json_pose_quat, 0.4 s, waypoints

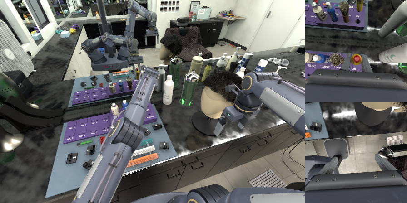R 262 -420 243, 0 0 -100, 0 -100 0, 110. L 690 -172 179, 56 1 -83, 0 -100 0, 27. Base. Camera 53 -27 682, 71 -21 -68, -29 -96 0
{"right": {"position": [0.262, -0.420, 0.243], "rotation": [0.000, 1.000, 0.000, -0.001], "gripper": 0.110}, "left": {"position": [0.690, -0.172, 0.179], "rotation": [0.003, -0.956, -0.001, -0.293], "gripper": 0.027}, "base": [0.000, 0.000, 0.000]}

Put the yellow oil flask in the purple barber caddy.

{"right": {"position": [0.261, -0.420, 0.244]}, "left": {"position": [0.689, -0.174, 0.132], "rotation": [0.002, -0.955, -0.003, -0.297], "gripper": 0.023}}
